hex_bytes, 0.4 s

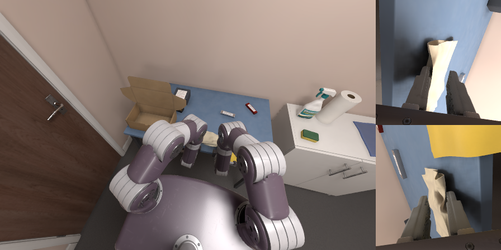R 206 841 410, 16 54 83, -15 84 -52, 28. L 56 841 451, 25 53 81, 10 -85 52, 28. Base. Camera 1678, 0 82 57, 100 0 0

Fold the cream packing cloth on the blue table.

8077F86EA7FF7D580DA1D80F7F56E68227D37F0A97800800800
